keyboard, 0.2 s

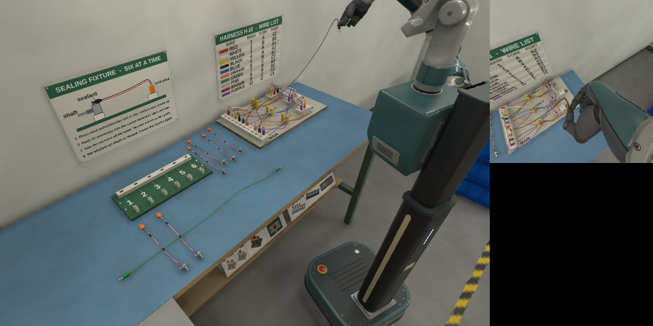R 376 384 1285, -53 82 -21, 12 32 94, 0, tips 19 36 107, 19 55 108, 7 46 62, -11 43 55, -23 42 50. Base. Camera 1608, -1 65 76, 100 1 0

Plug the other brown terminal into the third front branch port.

> d34 f35 w18 k2 e2 l1 thumb -1 -1 0 middle 0 0 1 little 1 0 1
